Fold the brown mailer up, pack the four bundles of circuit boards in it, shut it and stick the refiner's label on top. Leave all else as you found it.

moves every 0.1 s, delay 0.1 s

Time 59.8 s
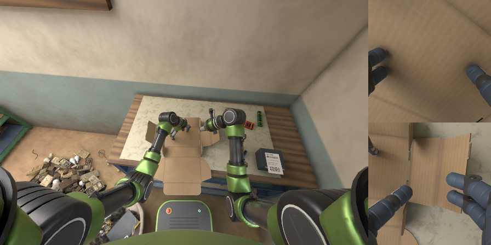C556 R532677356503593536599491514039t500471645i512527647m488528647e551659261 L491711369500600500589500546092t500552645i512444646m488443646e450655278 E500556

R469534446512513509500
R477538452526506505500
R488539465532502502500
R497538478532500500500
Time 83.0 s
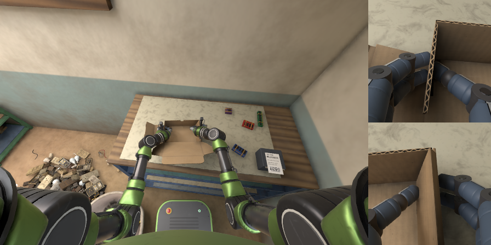C556 R521708381498571571600500503018t500481644i512516645m488516645e550660257 L464709379498561579600500502000t500507644i512494646m488493647e441661250 E500556

R501502500503502499500t500516494i500490496m500490497
R500504500505503498500t500517493i500489496m500489496
R500507500508502499500t500518493i500488496m500489496
R501509500508502499500
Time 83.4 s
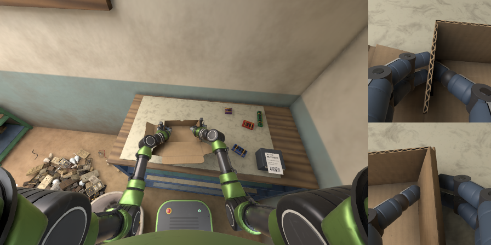C556 R521708381501568573600498501015t500483643i512515645m488515645e550660256 L464709379498561579600500502000t500507644i512494646m488493647e441661250 E500556

R501508499506501500500t500517493i500487495m500487496
Rt500517493i500486495m500486496
Rt500517492i500485494m500486495
Rt500518492i500485494m500485495
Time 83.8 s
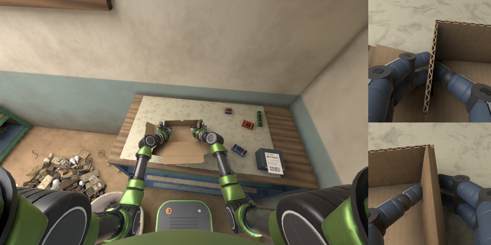C556 R521709381503564577600497499011t500486643i512514645m488514644e550660254 L464709379498561579600500502000t500507644i512494646m488493647e441661250 E500556

hold
Rt500519491i500484493m500484494
hold
Rt500520490i500483492m500483493
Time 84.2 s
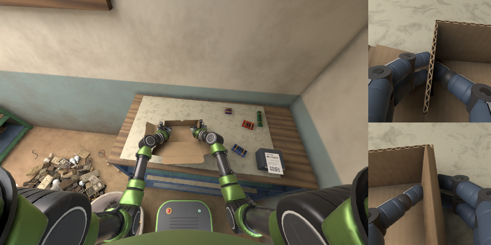C556 R521709381503564577600497499010t500486643i512513645m488513644e550660254 L464709379498561579600500502000t500507644i512494646m488493647e441661250 E500556

hold
Rt500521489i500482492m500482492
R499508499503499502500t500520490m500483493
R499511499505498502500t500517492i500485494m500485494
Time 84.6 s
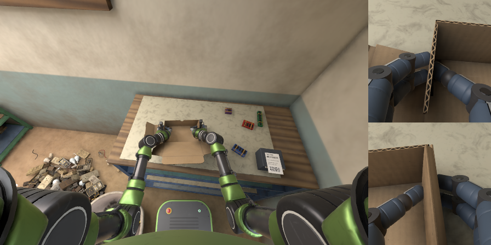C556 R521709381504564577600496498009t500487643i512513644m488513644e550660254 L464709379498561579600500502000t500507644i512494646m488493647e441661250 E500556

R499515499506498502500t500514494i500487495m500488496
R500519498507498502500t500513495i500490497m500490497
R500521498t500511495i500491497m500491497
Rt500508496
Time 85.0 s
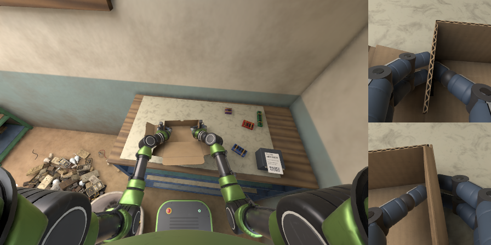C556 R522709382505561579600495497005t500492642i512513645m488513644e551660255 L464709379498561579600500502000t500507644i512494646m488493647e442661251 E500556

Rt500505498i500492498m500492498 L502511499499500500500
R500519497502498505500t500504498m500492498
hold
hold
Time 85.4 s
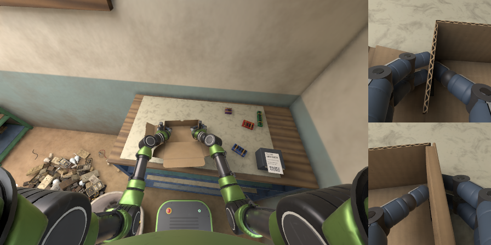C556 R521710383506559581600494497005t500492641i512514645m488514645e551660254 L464709379498561579600500503000t500507644i512494646m488493647e441661251 E500556

Rt500503499m500492498
R501517497t500502499i500495498m500495498
Rt500501500i500499500m500499500
Rt500499500i500501500m500501500
